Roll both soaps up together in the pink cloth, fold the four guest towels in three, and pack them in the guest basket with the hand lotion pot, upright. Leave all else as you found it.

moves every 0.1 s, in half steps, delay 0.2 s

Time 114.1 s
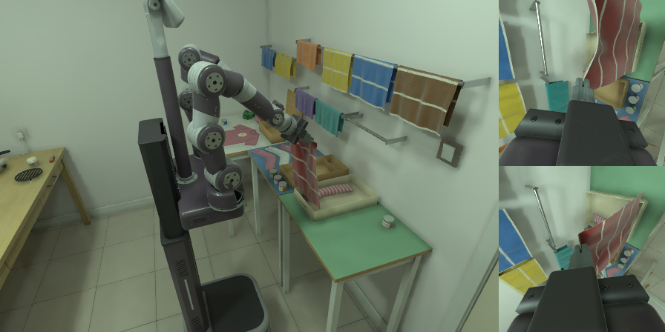C530 R556627506565564541446577466002e471548452 L543627547577564503436577498002e443548544

hold
hold
hold
hold
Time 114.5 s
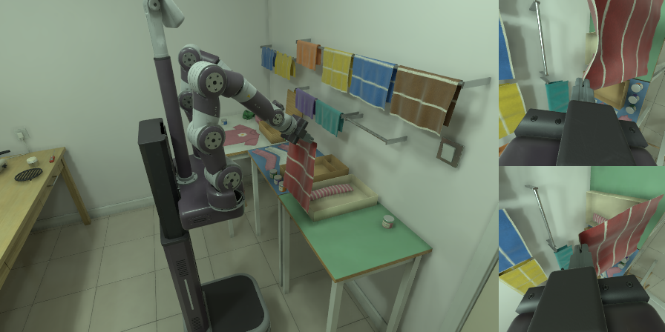C530 R556627506565564541446577466002e471548452 L543627547577564503436577498002e443548544

hold
hold
hold
hold
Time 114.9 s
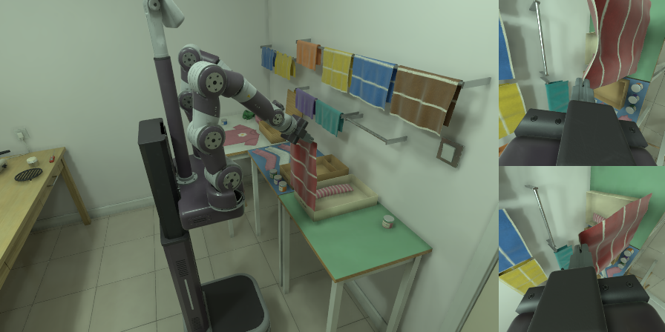C530 R556627506565564541446577466002e471548452 L543627547577564503436577498002e443548544

B499498500
B498489500
B495477500
B492464500
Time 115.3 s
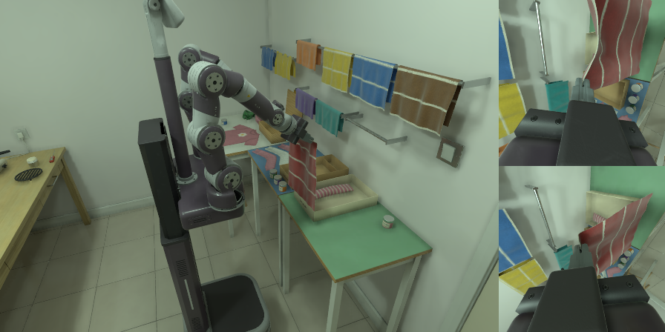C530 R556627506565564541446577466002e471548451 L543627547577564503436577497002e443548543

B490453500
B489445501
B487440501
B487438500
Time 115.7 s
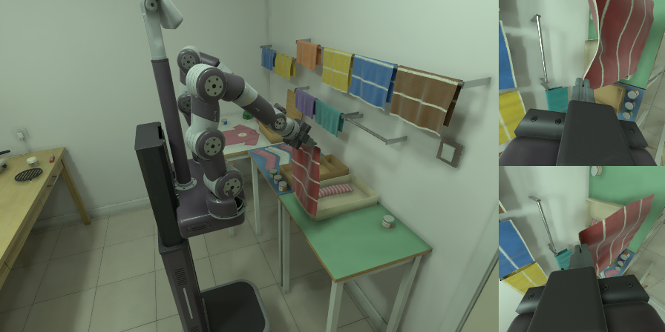C530 R557627489565564541446577466002e473548431 L544627530577564503436577498002e445548523

B487438500
B488442500
B489449500
B491459500
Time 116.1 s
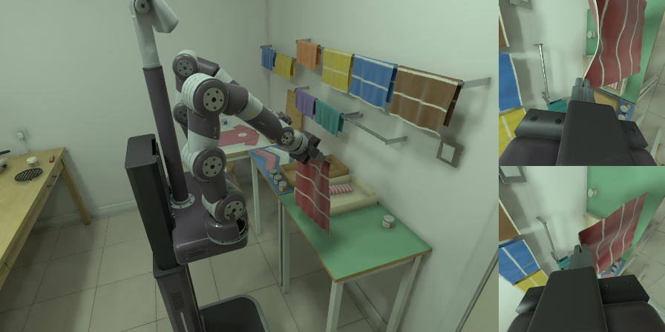C530 R559627465565564541446577466002e475548411 L546627506577564503436577498002e447548503

B494470501
B496483501
hold
hold
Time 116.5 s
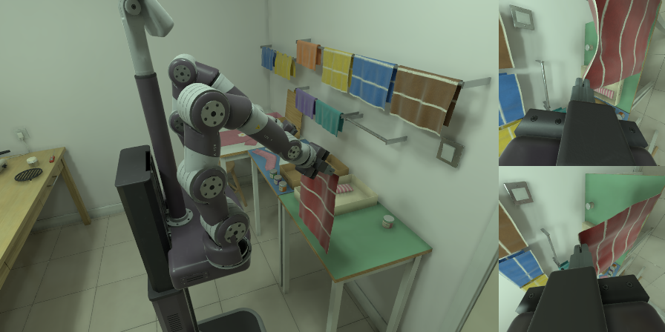C530 R561627445565564542446577466002e477548391 L548627486577564504436577498002e449548483

hold
hold
hold
hold
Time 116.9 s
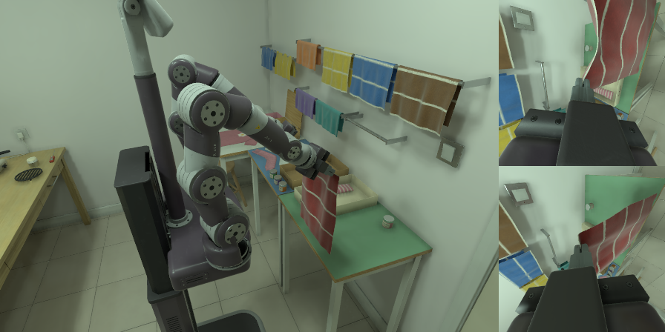C530 R561627446565564541446577465002e477548391 L548627487577564503436577497002e449548483

hold
hold
hold
hold
